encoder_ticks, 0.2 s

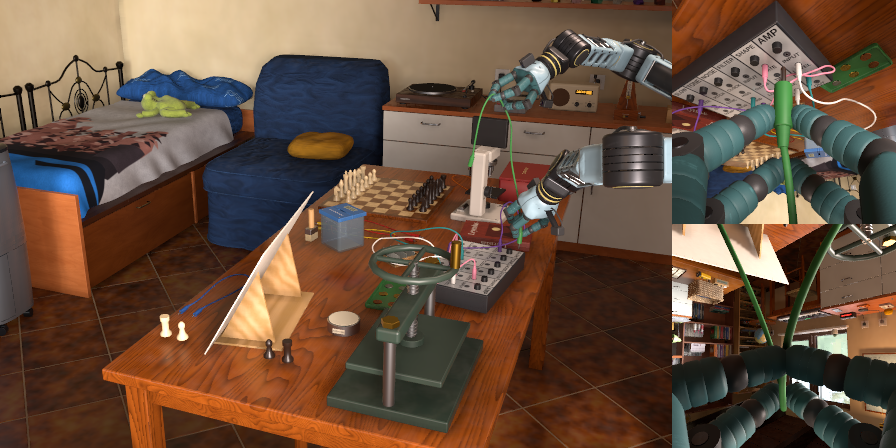R joints 110 41 -88 108 80 -46 -56, 552 8 1292, 61 61 -50, -71 71 0, 0, tips 19 -5 109, 19 7 109, -19 7 129, -19 -7 129. L joints 108 53 -121 128 -124 38 136, 474 82 1033, 48 -43 -76, 71 71 4, 5, tips 19 10 131, 19 -11 131, -19 -5 130, -19 6 130. Torso joints 777. Base. Camera 257 1710 1650, 35 -87 -36, -93 -37 0
3301,2516,1046,3280,2955,1529,1412,0,19,-5,109,19,7,109,-19,7,129,-19,-7,129,3273,2650,666,3500,640,2482,3594,5,19,10,131,19,-11,131,-19,-5,130,-19,6,130,777,0,0,2048

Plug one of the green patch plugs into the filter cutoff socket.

3301,2517,1046,3279,2955,1530,1411,0,19,8,98,19,-13,88,-19,3,128,-19,-3,128,3272,2650,666,3499,640,2482,3594,0,19,1,128,19,5,124,-19,5,125,-19,-5,125,777,7,-5,2048
